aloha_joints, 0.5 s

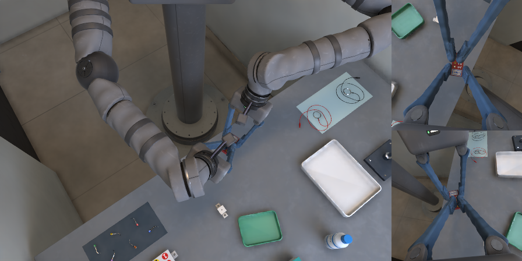R joints 69 -3 -70 45 -112 116 -133, 498 136 906, -56 44 -70, 63 78 -1, 1. L joints 79 55 -97 129 -142 75 -159, 462 154 881, 31 -24 -92, -61 -79 0, 28. Camera 804 51 1714, -40 -1 -92, -1 100 -1
[1.374, 0.958, -1.689, 2.243, -2.473, 1.312, -2.768, 0.23, 1.211, -0.057, -1.226, 0.793, -1.956, 2.022, -2.317, 0.01]

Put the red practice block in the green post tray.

[1.373, 0.958, -1.689, 2.243, -2.473, 1.312, -2.768, 0.01, 1.218, -0.036, -1.235, 0.878, -1.991, 1.986, -2.241, 0.01]
